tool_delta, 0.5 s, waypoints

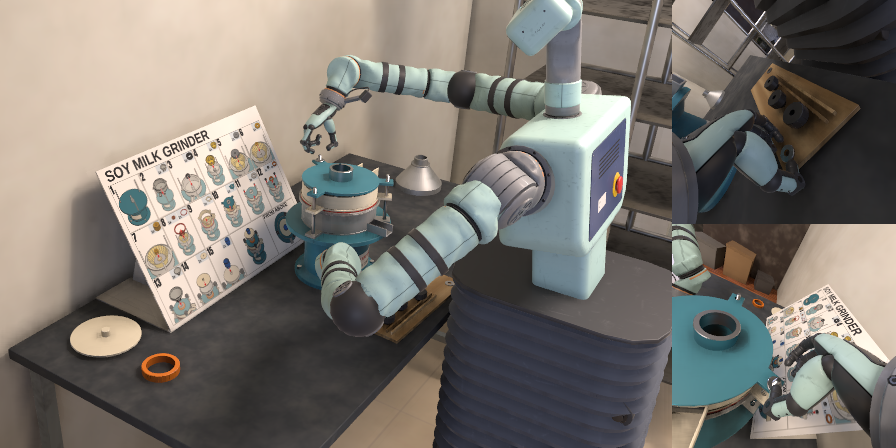R -2 715 1732, 13 97 -20, -84 0 -54, 20, tips 14 17 91, 14 62 92, 5 36 62. L 111 972 1424, 0 100 0, -61 0 -79, 19, tips 14 -18 91, 14 -61 91, 5 -37 62. Base. Camera 978, 2 46 89, 100 -5 0

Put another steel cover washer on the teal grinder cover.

R500500500500500500501t500500500i500501500m500500500 L501500501500500500492t500495500i500506501m500500500 B500500500
